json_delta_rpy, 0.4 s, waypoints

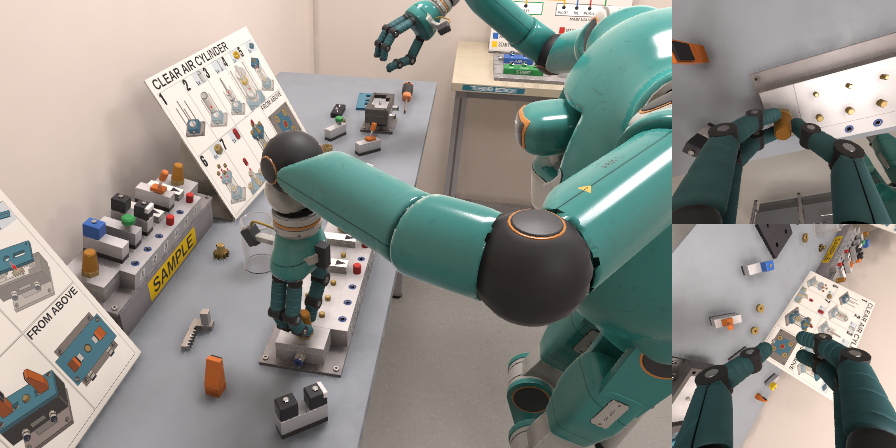R 455 -355 1074, 59 48 -65, 41 51 75, 26, tips 0 -22 145, 12 21 147, -12 21 147. L 463 337 916, -2 0 -100, -31 -95 1, 8, tips 0 14 145, 12 -11 146, -12 -11 146. Base. Camera 292 911 1438, 18 -83 -53, -98 -21 0

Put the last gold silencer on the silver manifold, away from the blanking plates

{"right": {"position": {"x": 0.0, "y": 0.1, "z": 0.5}, "thumb": {"thumb_x": 0.0, "thumb_y": 0.2, "thumb_z": 0.0}, "index": {"index_x": 0.0, "index_y": -0.8, "index_z": -0.9}, "middle": {"middle_x": 0.0, "middle_y": -0.5, "middle_z": -0.1}}, "left": {"position": {"x": -0.8, "y": 0.6, "z": 0.0}, "rotation": {"roll": -1.1, "pitch": -0.6, "yaw": -50.6}, "grip": 0.00, "thumb": {"thumb_x": 0.0, "thumb_y": -23.3, "thumb_z": -12.4}, "index": {"index_x": 0.0, "index_y": 18.4, "index_z": -8.4}, "middle": {"middle_x": 0.0, "middle_y": 14.6, "middle_z": -6.5}}}
